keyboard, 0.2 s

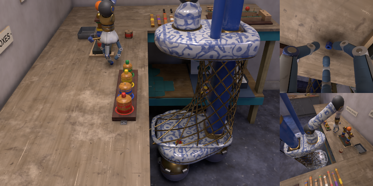R -159 635 1288, 1 100 0, 17 0 99, 33, tips 0 -25 146, 21 12 146, -22 12 146. Base. Camera 1517, -1 55 83, 100 2 0

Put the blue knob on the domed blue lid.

> a2 f1 w3 q4
